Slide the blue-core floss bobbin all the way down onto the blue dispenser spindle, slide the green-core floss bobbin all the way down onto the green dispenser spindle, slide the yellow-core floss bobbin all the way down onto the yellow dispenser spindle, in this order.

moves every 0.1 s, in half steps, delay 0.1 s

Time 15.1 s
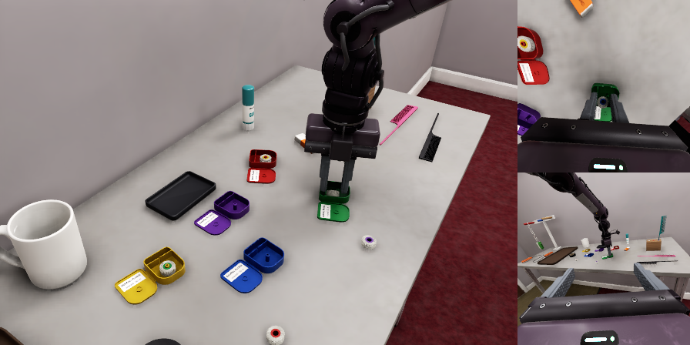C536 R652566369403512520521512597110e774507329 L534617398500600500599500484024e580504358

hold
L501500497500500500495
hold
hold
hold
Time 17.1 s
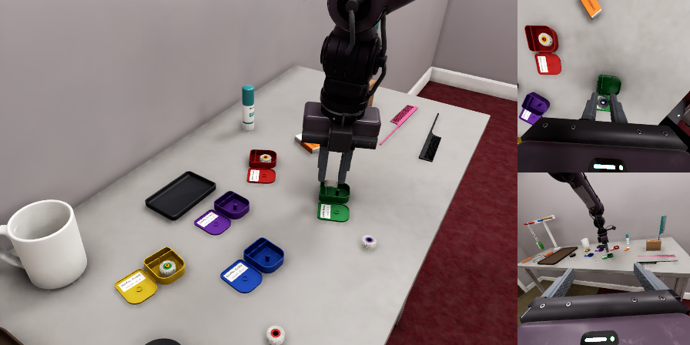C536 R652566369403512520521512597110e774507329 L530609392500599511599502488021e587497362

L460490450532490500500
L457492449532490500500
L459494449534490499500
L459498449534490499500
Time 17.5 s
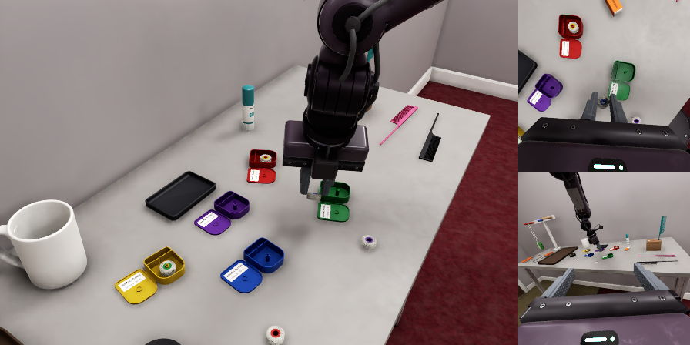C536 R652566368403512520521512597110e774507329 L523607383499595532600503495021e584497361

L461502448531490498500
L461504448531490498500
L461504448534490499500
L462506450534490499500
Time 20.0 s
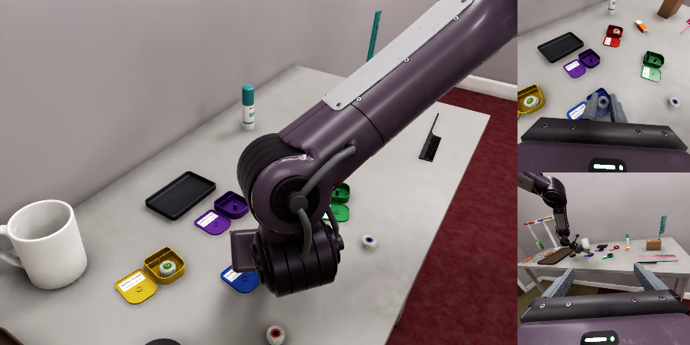C536 R652566369403512520521512597110e774507329 L505613361491568573599500512021e560514343

L501508497
L501506497
L501506497
L502504499e506504500
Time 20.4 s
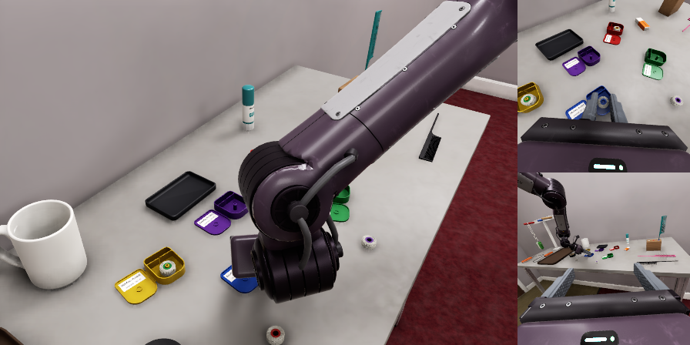C536 R652566369403512520521512597110e774507329 L505615361491568573599500512021e559515342

L502502499e511506502
hold
hold
hold
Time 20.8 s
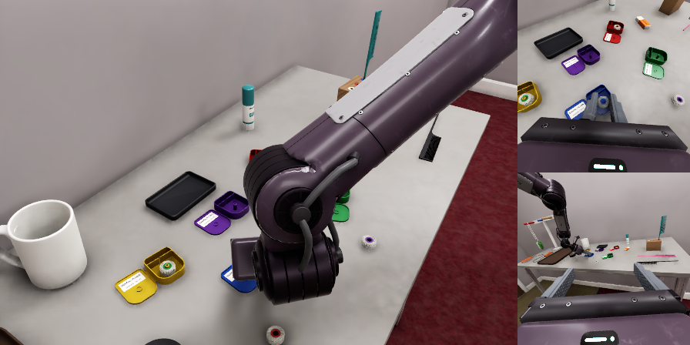C536 R652566369403512520521512597110e774507329 L505616361491568573599500512021e561516342

L499500498500500500503
hold
L501498497
hold
hold
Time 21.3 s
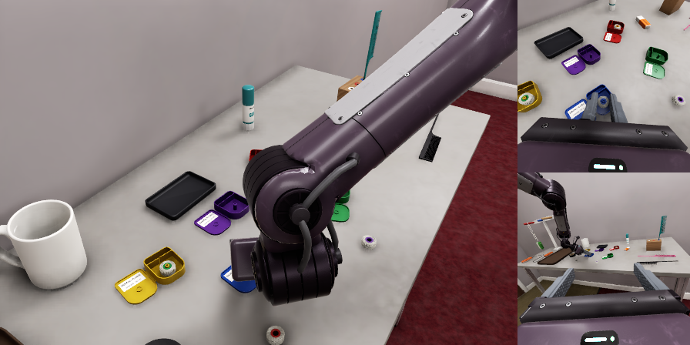C536 R652566369403512520521512597110e774507329 L505616361491568573599500512021e561516342

hold
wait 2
L502494499
L502490499
L500484500
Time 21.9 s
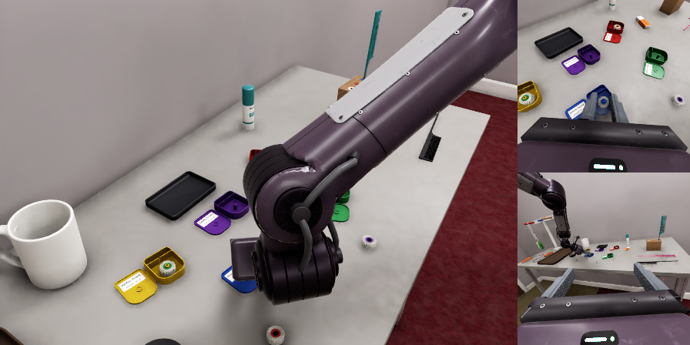C536 R652566369403512520521512597110e774507329 L505616361491568573599500512024e561515343

L497478499
L486474496
L471476495498502501500
L446480491496504499500
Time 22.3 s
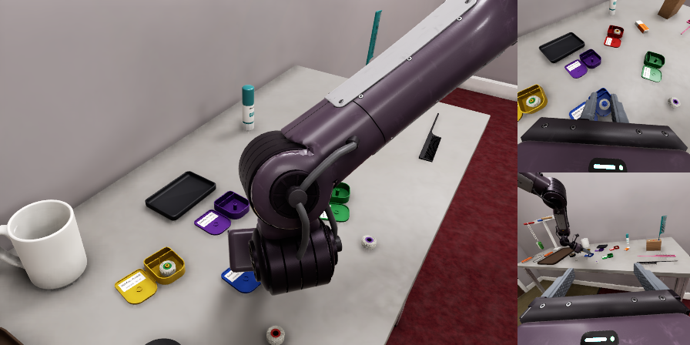C536 R652566369403512520521512597110e774507329 L504612361491568573599500512024e561515343

L428484487
L416488484497504499500
L414492485496504499500
L416498484496504501500
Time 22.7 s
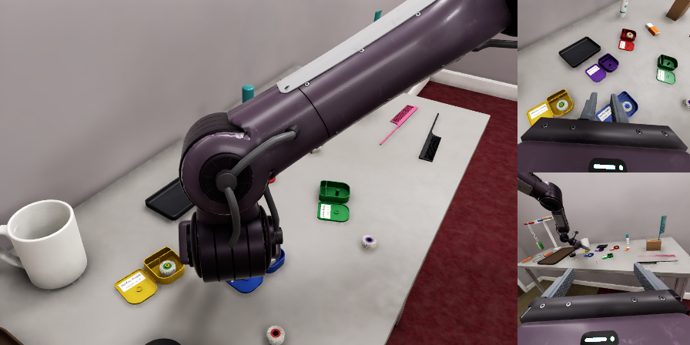C536 R652566369403512520521512597110e774507329 L489609359494570571600499509024e552515335

L421504487496504501500
L439510489496502501500
L461514492
L482514498
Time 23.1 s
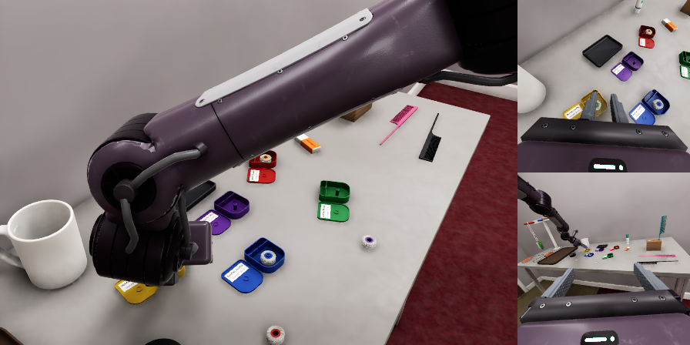C536 R652566368403513520521512597110e774507329 L471611356496573569600500506024e538516314

L496510499e500510483
L503506501e507510502
L504504499e505508502
Le503502501
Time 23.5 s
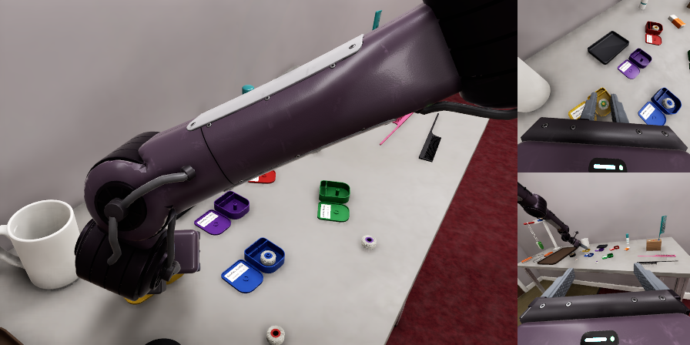C536 R652566369403513520521512597110e774507329 L470613356496573569600500506024e539518312

hold
L504498499
hold
hold
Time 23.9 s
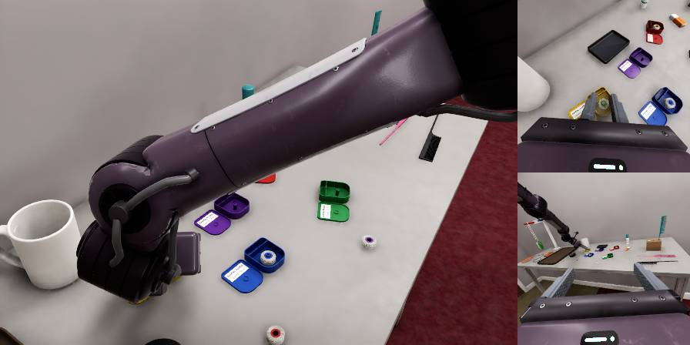C536 R652566368403513520521512597110e774507329 L470613356496573569600500506024e539518312

hold
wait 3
L504496499
hold
hold
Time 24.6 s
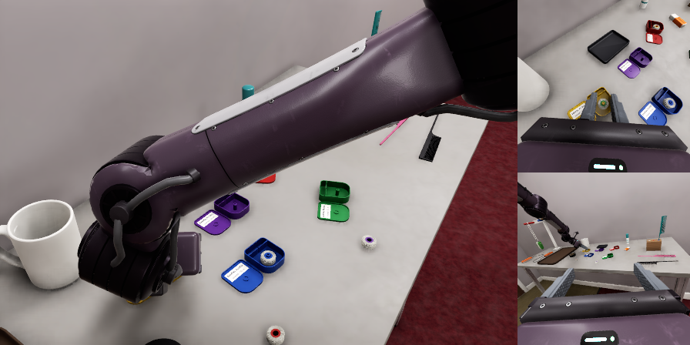C536 R652566368403513520521512597110e774507329 L470613356495573569600500507024e539518313

hold
L502502499
L502506499e502508493
L502508499e504510494
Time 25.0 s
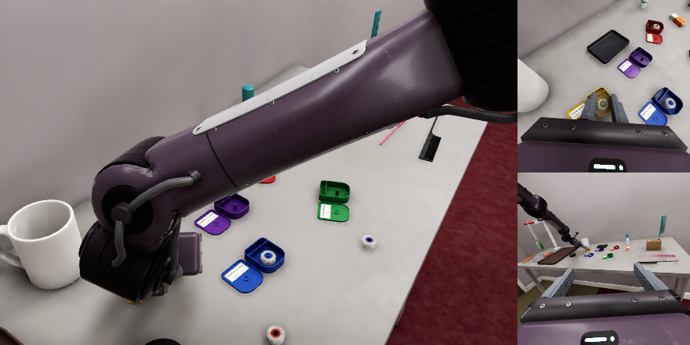C536 R652566369403513520521512597110e774507329 L470614356496573569600500506024e539518312

L504508499e504508492
L503506497e504506492
L502504499e502506495
L502502499e502506499
